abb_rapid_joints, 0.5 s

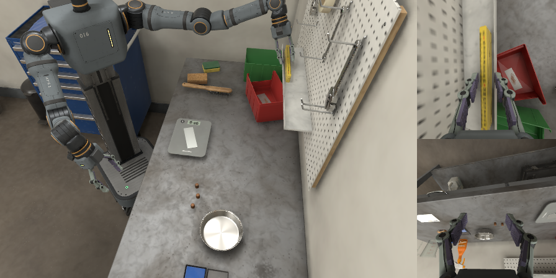R joints 38 10 89 25 -105 -28, 634 -215 150, 36 25 -90, -57 82 0, 80. L joints 79 45 33 27 -93 -85, 622 633 300, 48 0 -88, -65 -67 -36, 34. Torso joints 777. Camera 1287 -267 1003, -53 39 -76, 59 81 0
T_ROB_R: MoveAbsJ [37.7,10.0,89.3,25.2,-104.6,-28.1], vmax, fine, tool0;
T_ROB_R: g_MoveTo 80.5;
T_ROB_L: MoveAbsJ [79.3,45.3,33.4,27.1,-92.6,-84.7], vmax, fine, tool0;
T_ROB_L: g_MoveTo 34.4;
Set_torso [777.1];

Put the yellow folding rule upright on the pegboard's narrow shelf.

T_ROB_L: MoveAbsJ [73.8,48.0,46.2,32.3,-99.9,-80.0], vmax, fine, tool0;
T_ROB_L: g_MoveTo 74.4;
